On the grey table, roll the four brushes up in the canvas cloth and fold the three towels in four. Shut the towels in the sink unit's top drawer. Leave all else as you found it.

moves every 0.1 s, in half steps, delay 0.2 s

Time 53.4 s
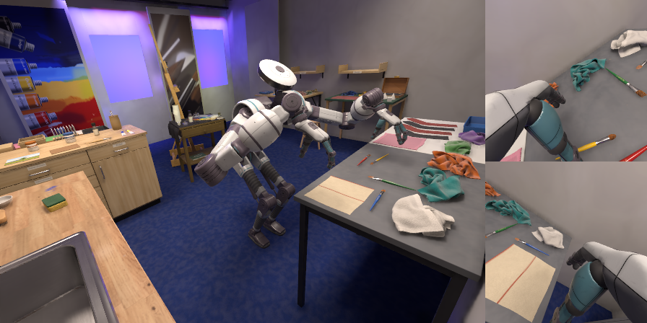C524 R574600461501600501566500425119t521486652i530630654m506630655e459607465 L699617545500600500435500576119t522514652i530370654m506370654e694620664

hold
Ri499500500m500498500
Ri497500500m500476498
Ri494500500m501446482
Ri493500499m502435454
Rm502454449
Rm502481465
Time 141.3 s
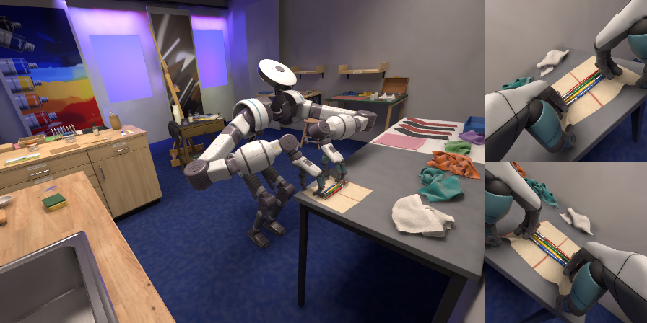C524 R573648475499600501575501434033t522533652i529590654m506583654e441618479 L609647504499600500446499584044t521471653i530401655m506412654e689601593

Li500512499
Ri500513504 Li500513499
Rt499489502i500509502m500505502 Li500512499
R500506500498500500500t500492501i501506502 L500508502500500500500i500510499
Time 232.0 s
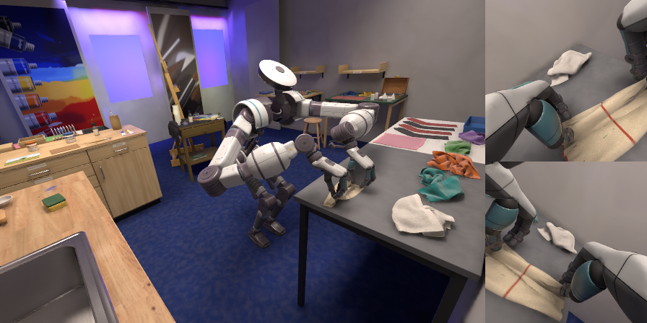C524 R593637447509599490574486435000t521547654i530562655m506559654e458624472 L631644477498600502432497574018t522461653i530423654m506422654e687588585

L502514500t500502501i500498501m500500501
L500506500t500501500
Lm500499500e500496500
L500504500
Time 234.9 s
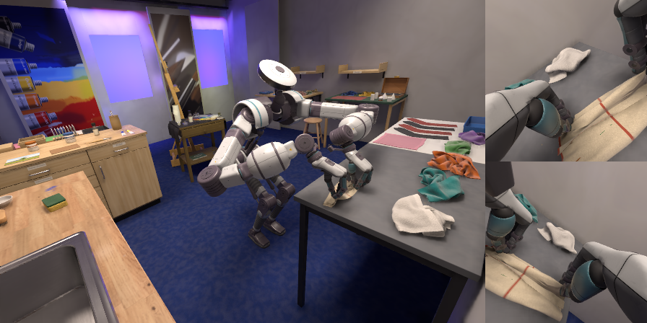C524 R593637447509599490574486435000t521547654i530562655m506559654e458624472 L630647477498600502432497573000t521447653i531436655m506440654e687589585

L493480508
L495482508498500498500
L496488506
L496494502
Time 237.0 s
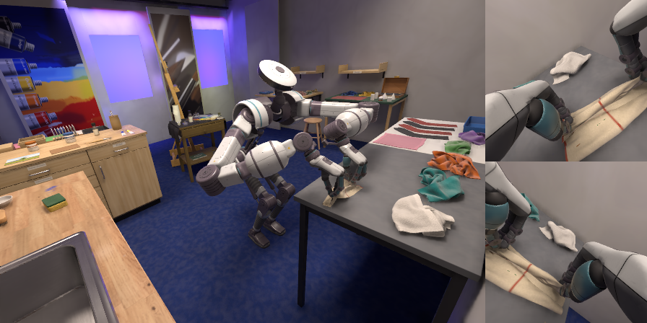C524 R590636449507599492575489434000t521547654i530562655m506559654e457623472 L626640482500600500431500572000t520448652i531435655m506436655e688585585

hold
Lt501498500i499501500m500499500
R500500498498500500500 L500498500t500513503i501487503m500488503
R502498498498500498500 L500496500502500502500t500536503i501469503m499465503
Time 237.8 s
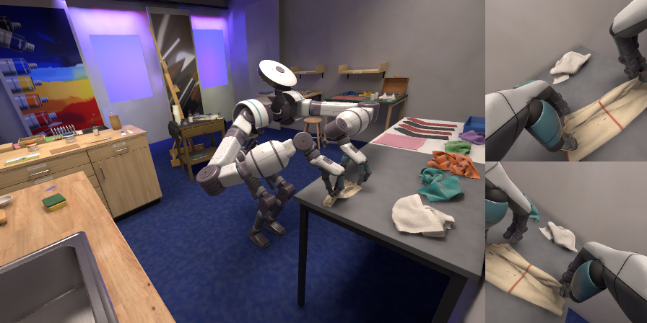C524 R591636448508599490575488434000t521547654i530562655m506559654e457623472 L626639482499600501431498573084t521494654i531388656m506391656e688585585

R504500494496500496500 L500494500504500504500m500495499
R504500494496500496500 L500496500504500502500
R504500494496500498500 L500496500504500502500
R504500494496500498500 L500496500504500502500
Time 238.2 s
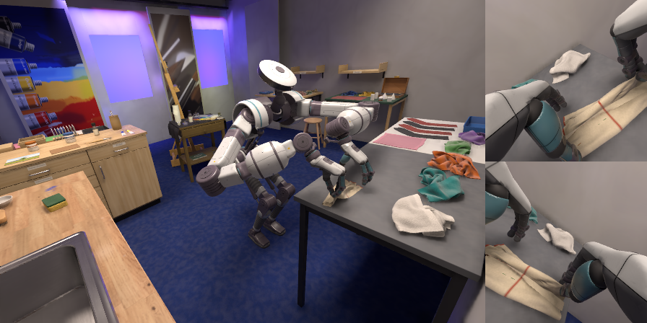C524 R592636447510599488574484435000t521547654i530562655m506559654e457624472 L625638482496600504431495572099t521502653i530382655m506382655e688585585

R504500494496500496500 L500496500504500504500
R504500494496500496500 L498496500504500504500
R504498494496500496500 L500498500504500504500
R504498494496500498500 L498498500504500502500
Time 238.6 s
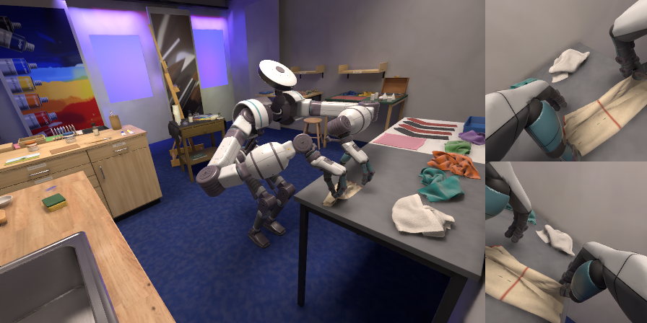C524 R593636446513598486574481435000t521547654i530562655m506559654e456624472 L625637483494600507431491572099t521502653i530382655m506382654e687584585

R504500494496500498500 L500498500504500502500
R506500494496500496500 L498496498504500502500
R506500494496500496500 L498498498504500504500
R504500494496500498500 L496498498504500504500
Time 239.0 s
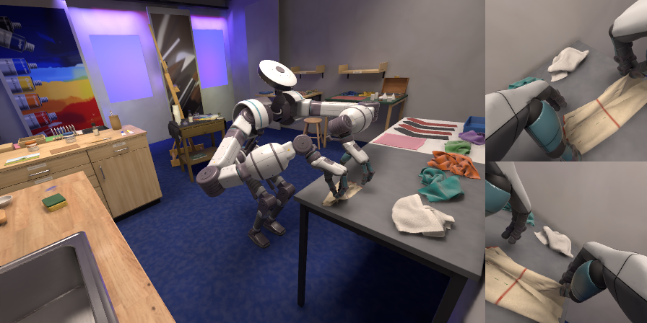C524 R594635445515597483573477436000t521546654i530562655m506559654e456625473 L625637483492599510432487572099t521502653i530382655m506382654e687584584

R504502494496500498500 L496498498
R504502494496500496500 L496498498504500502500
R504502494496500496500 L494498500504500502500
R504500494496500496500 L494498498504500504500
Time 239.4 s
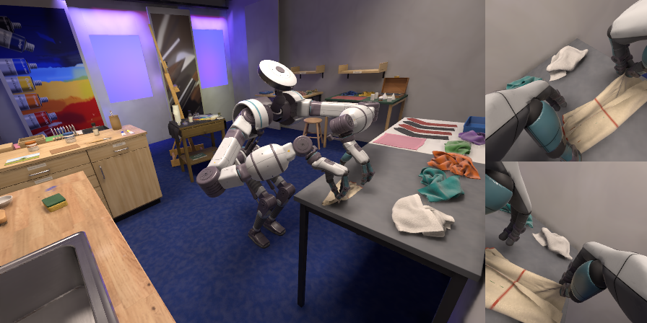C524 R595636443517597480573475436000t521546654i530562655m506559654e456626473 L624636482490599512432485572099t521502653i530382655m506382654e687584584

R506500494496500498500 L494498498504500504500
R506502494496500498500 L494498498
R506502494496500496500 L494498498504500502500e496492494
R504502494496500496500 L494500498504500502500
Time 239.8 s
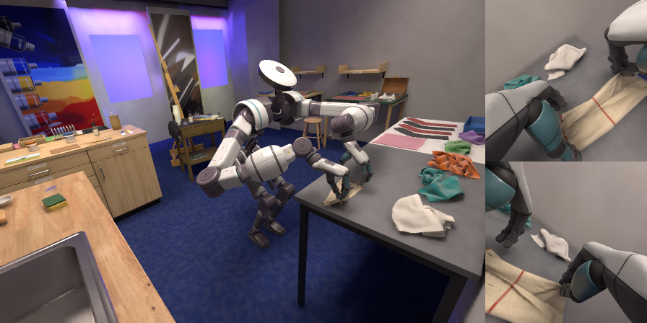C524 R596636442519596478572471437000t521546654i530562655m506559654e456627474 L623636482487598515432481571099t521502653i530382655m506382654e686584582

R504502494496500498500 L494500498504500502500
R506504494496500498500 L494500498504500504500
R506504494 L496500498
R502504496498500498500 L496500498502500502500
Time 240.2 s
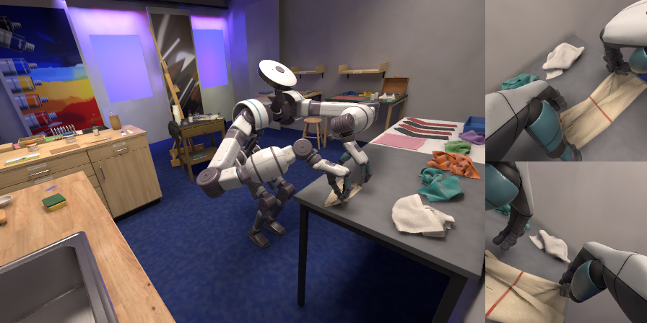C524 R597636441521595475572468438000t521546654i530562655m506559654e456628474 L621636482486597517433478571099t521502653i530382655m506382654e685584581

R500502498498500498500
hold
hold
hold
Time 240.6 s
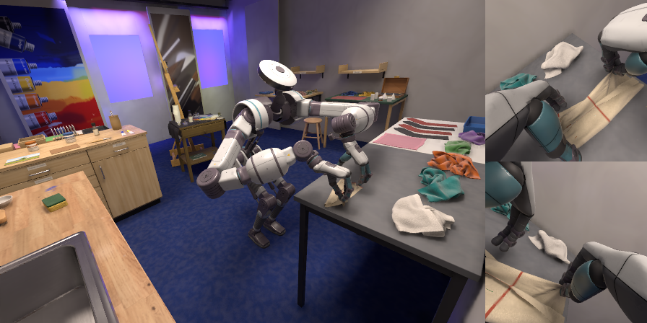C524 R598637440522594474571466439000t521546654i530562655m506559654e456629475 L621636481484597518433476570099t521502653i530382655m506382654e685584580

L498508502
L498518502
L496530502
L496536502
L496534502
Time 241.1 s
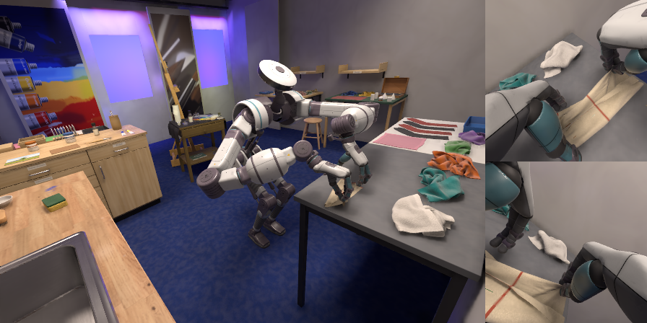C524 R598637440522594474571466439000t521546654i530562655m506559654e456629475 L620638482484597518433476570099t521502653i530382655m506382654e685586580

L498524502
hold
L500504502
L500504500i500500499
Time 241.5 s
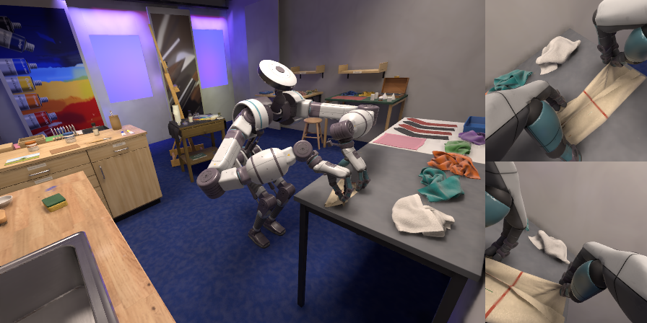C524 R598637440522594474571466439000t521546654i530562655m506559654e456629475 L620644482484597518433476570099t521502653i530383655m506382654e684589580

hold
hold
L502502498e500494500
L504502494
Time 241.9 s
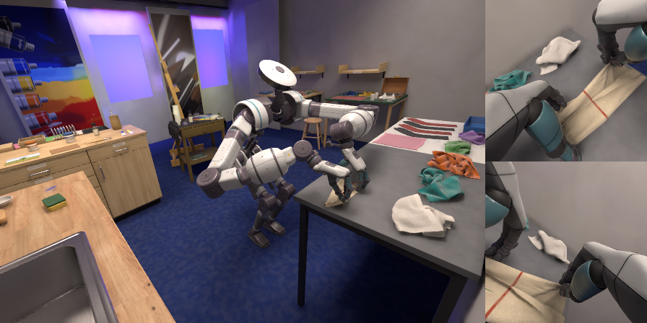C524 R598637440522594474571466439000t521546654i530562655m506559654e456629475 L620644482485597518433477570099t521502653i530383654m506382654e685589580

L509502491
L513502487
L517502483
L517502481m500498501
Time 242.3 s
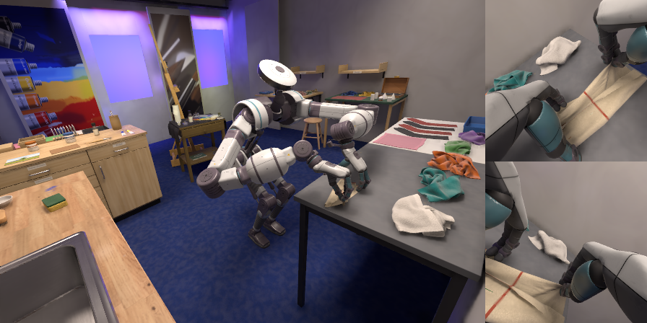C524 R598637440522594474571466439000t521546654i530562655m506559654e456629475 L621644481485597518433476570098t521502653i530383654m506383654e684588580

L520502479i500498501
L520502479
L517504481m500496500
L515504483
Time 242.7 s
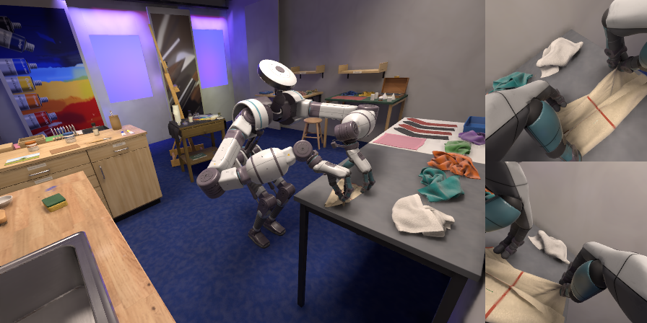C524 R598637440522594474571466439000t521546654i530562655m506559654e456629475 L625644477485597518433476570098t521502653i530383655m506384655e684588579

L513504487i501497499e498494496
L509504491
Lm500497500
Li500498499
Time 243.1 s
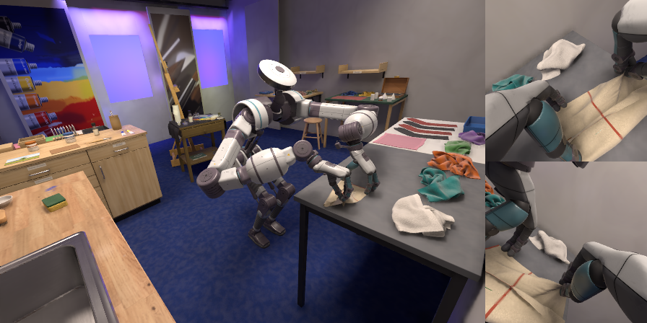C524 R598637440522594474571466439000t521546654i530562655m506559654e456629475 L627644474485597518433476570099t521502653i530383655m506383655e683587579

L502504500i500498499
hold
Li500501500m500496500
R502506500502500502500
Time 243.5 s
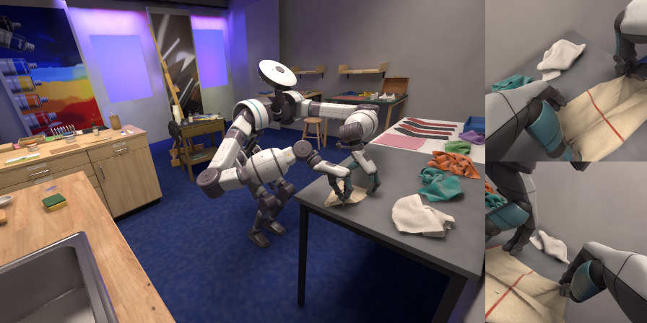C524 R598637440522594474571466439000t521546654i530562655m506559654e456629475 L627644474485597518433476570100t521502653i530381654m506383655e683587579

R502512498506500504500
R502520496508500507500e508494495
R502524496511500509500 Lm500496500
R500526498513500513500
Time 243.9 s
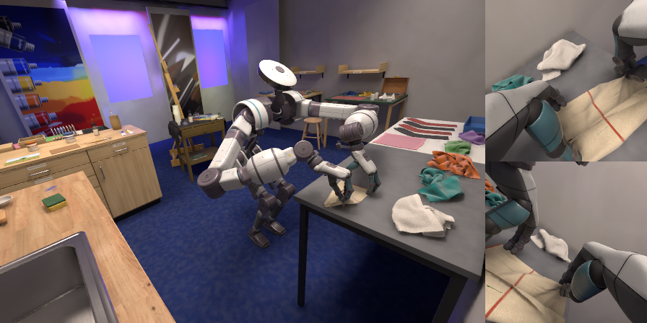C524 R598638440521595476572469438000t521546654i530562655m506559654e457629474 L627644474485597518433476570099t521502653i530382654m506383655e683587579

R500524500515500513500 Lm500496500
R500518500515500513500
R500514500513500511500
R500508500509500509500
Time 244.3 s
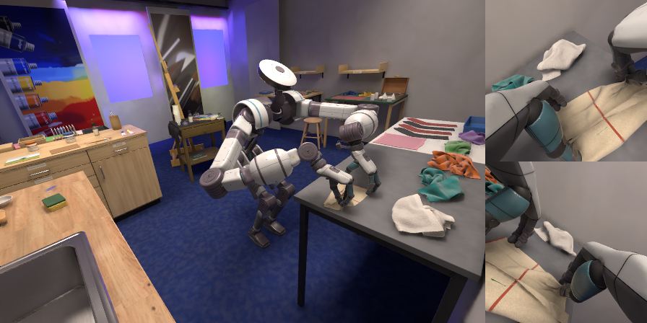C524 R598644440511598487574483435000t521546654i530562655m506559654e461628472 L627644474485597518433476570100t521502653i530382654m506382654e683587579

R500506502508500507500
R500502500 Lm500495500
hold
hold
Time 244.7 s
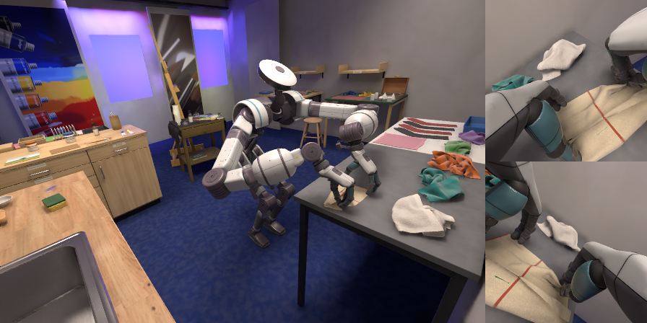C524 R597645441507599492575490434000t521547654i530562655m506559654e463628471 L627644474485597518433476570100t521502653i530382654m506382654e683587579

Rt502516495i499491497m500500499
Rt501497498i500511501m500515501
Rt501474500i500532501m500535502
Rt501467500i500536500m500538502 Lm500496500
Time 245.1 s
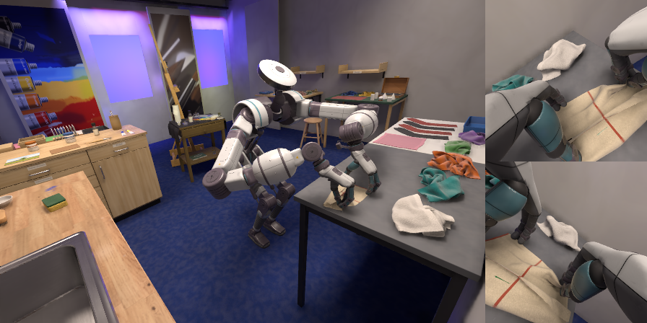C524 R597645441507599492575490434000t520547654i530563655m505560654e464628471 L627644474485597518433476570100t521502653i530382654m506382654e683587579

Rt500473500i500523499m501524499
Ri500512498m500512498
hold
hold
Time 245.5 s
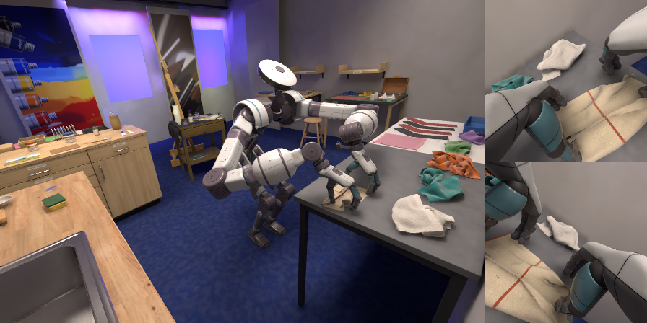C524 R597645441507599492575490434064t521515654i530598655m506600655e464628471 L627644474485597518433476570100t521502653i530382654m506382654e683587579

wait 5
Lm500497500
R500498500
R500494500504500502500
R498490500506500504500
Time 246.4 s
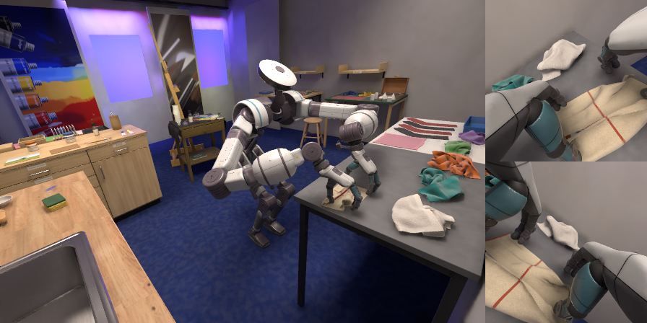C524 R597645441507599492575490434068t521513653i530602654m505603654e464628471 L627644474485597518433476570100t521502653i530382654m506382654e683587579

R498488498508500507500
R500490500508500507500
R500490500508500507500
R500490500506500506500
